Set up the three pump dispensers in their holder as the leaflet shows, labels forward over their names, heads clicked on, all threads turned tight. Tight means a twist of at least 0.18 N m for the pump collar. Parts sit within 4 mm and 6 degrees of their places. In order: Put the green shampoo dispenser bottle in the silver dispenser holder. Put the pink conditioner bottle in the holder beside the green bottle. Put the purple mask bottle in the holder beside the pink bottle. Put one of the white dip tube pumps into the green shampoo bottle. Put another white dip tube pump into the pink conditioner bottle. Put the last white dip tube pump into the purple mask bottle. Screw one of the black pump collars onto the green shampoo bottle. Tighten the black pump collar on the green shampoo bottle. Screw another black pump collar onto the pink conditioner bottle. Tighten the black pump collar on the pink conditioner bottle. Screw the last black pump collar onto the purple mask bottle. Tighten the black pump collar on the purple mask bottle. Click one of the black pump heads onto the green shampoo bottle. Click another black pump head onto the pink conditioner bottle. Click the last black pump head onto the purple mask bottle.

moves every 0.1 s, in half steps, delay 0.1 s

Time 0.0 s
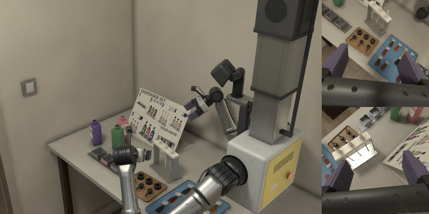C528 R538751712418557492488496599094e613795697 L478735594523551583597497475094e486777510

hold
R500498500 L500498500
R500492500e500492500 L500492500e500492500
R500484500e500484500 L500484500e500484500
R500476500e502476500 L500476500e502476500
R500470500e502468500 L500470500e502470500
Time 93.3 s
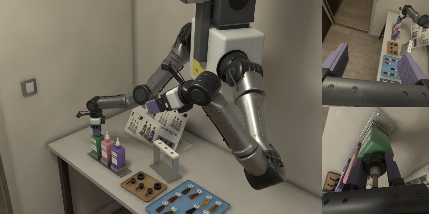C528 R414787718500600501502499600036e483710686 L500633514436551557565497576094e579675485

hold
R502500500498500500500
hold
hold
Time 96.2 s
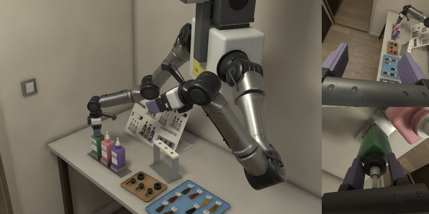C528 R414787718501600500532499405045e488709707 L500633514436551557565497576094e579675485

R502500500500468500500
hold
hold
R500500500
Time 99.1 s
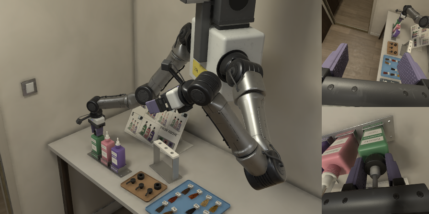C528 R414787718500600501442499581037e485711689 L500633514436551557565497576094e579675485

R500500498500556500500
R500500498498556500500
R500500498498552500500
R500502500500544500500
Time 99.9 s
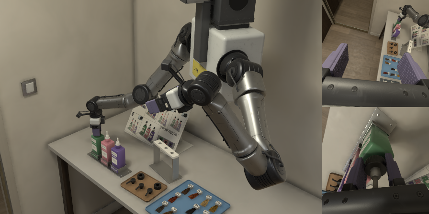C528 R414787718500600500503500600037e483710686 L500633514436551557565497576094e579675485

R502502498500502498509
R502500498500502500500
R502500500
R500496502
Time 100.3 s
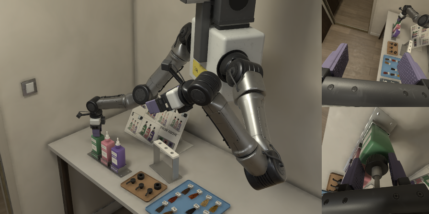C528 R415788717500600500504500600047e483710686 L500633514436551557565497576094e579675484

R498484502
R500470500
R500448500
R502432500
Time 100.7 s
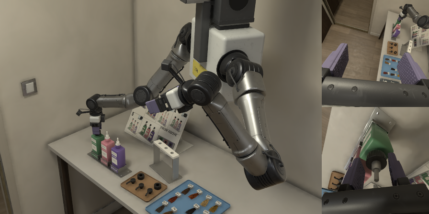C528 R415783718500600500504500600046e484711684 L500633514436551557565497576094e579675485

R510436503500496500500
R528448506500488500500
R556462495500480498500
R579474478500474498500
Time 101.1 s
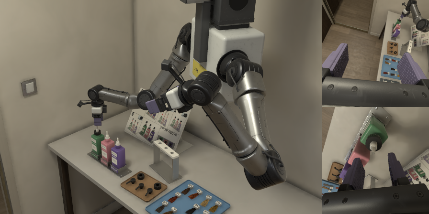C528 R421768718500600500496500600046e492716677 L500633514436551557565497576094e578675485

R594494459500468498500
R599510446500466500500e606538460
R597524436498468500500
R594534435500468498500
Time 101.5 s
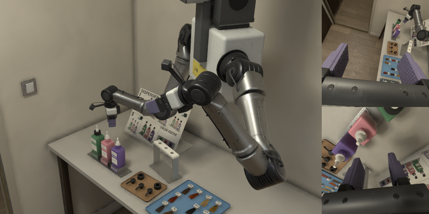C528 R442769707499600500472500596046e514724668 L500633514436551557565497576094e579675485

R588542431500468498500
R584548431500470500500e605510480
R578552431500472500500e609510508
R576558434500472498500e602506526
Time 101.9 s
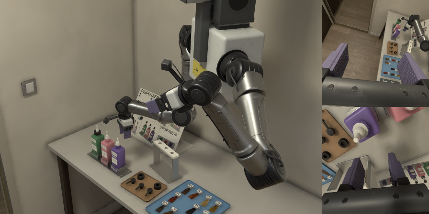C528 R460779692500600501451499587046e537726664 L500633514436551557565497576094e579675485

R568566432498474500500e586500533
R562572432498474500500e567496518
R552580435500474500500e543496510
R540586436500476500500e523500519
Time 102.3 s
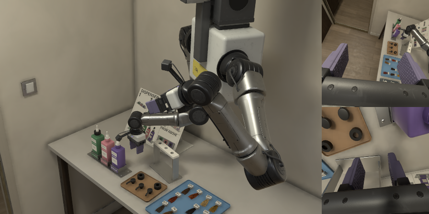C528 R474795677500600500434500575046e552726668 L500633514436551557565497576094e579675485

R525588449498480500500e499502516
R512582461498486500500e478504503
R498560472500490500500e472502500
R497538484500494500500
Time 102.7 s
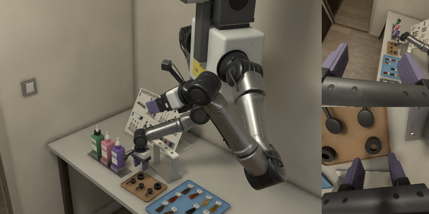C528 R478811668500600500426500568046e550726670 L500633514436551557565497576094e579675485

R498518496
hold
hold
hold
R500510500
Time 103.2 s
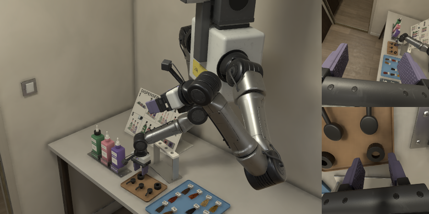C528 R477815667500600500425500566046e547727670 L500633514436551557565497576094e579675485

R498522500
R498534500
R498540500
R500534502
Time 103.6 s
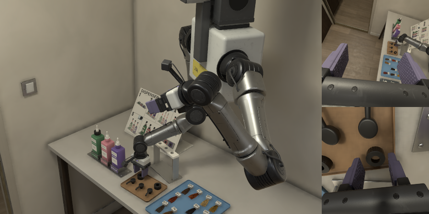C528 R477820667500600500425500566046e543727670 L500633514436551557565497576094e579675485

R500522502
R502510500
hold
hold
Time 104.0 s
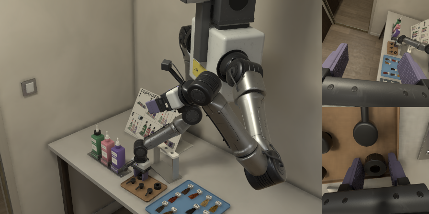C528 R477825667500600500425500566046e541727671 L500633514436551557565497576094e579675485

hold
R500500500500500500487
hold
hold
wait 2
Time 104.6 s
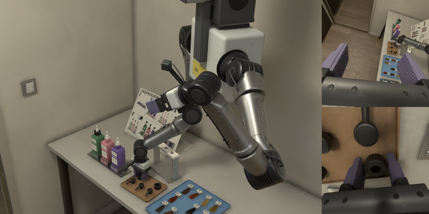C528 R477824667500600500425500566038e541727671 L500633514436551557565497576094e579675485

hold
R500498500
R500486500500500500495
R500470502500496500500
R503454510500482500500
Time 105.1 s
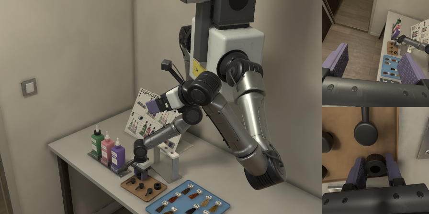C528 R477823667500600500425500566038e542727670 L500633514436551557565497576094e579675485

R505440520500464500500e542500534
R503434526500450500500e537500552
R498434528500440500500e525498561
R491440527500438500500e512498565
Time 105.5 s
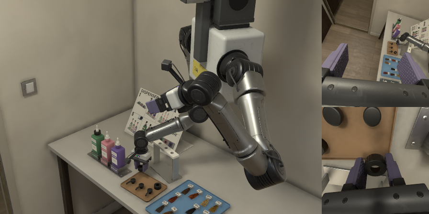C528 R478811670500600500411500546038e550727677 L500633514436551557565497576094e579675485

R487446527500436498500
R483450527500436498500
R481454527500438500500
R481458525500438500500
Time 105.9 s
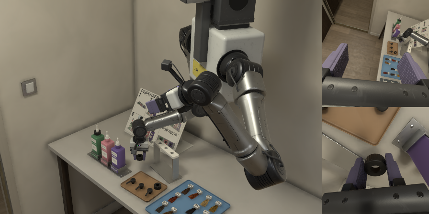C528 R474797677500600500400500493038e550725695 L500633514436551557565497576094e579675485

R481460525500436500500
R477462525500438500500
R477464525500438498500e466482572
R477464521498438498500e462478570
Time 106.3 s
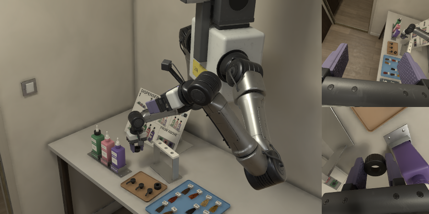C528 R470788682500600500415500448038e544722710 L500633514436551557565497576094e579675485

R475466523500438500500e462476566
R475470521500438500500
R475470521500438500500
R475470523500438500500
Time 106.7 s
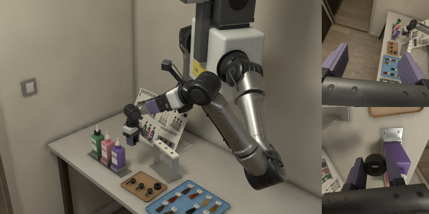C528 R465782687500600500444500417038e538718721 L500633514436551557565497576094e579675485

R475472521500438500500
R473474520500438498500
R473476520500438498500
R471478520498436500500
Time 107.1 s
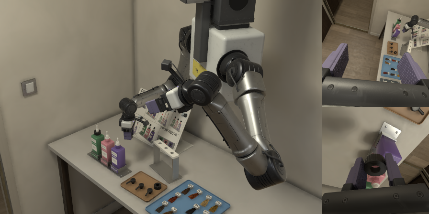C528 R460775691500600501489501401038e528711732 L500633514436551557565497576094e579675485

R473478520498436500500
R473480520500438500500
R473480520500438500500
R471482518500438500500
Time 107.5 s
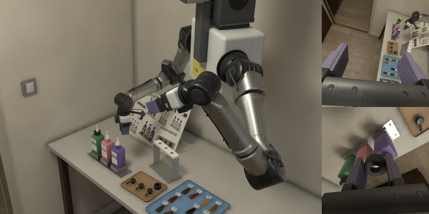C528 R454771696500600500537500407038e519704740 L500633514436551557565497576094e579675485

R471484518500438500500
R471486516500438500500
R471488514500436500500
R471490514500436500500
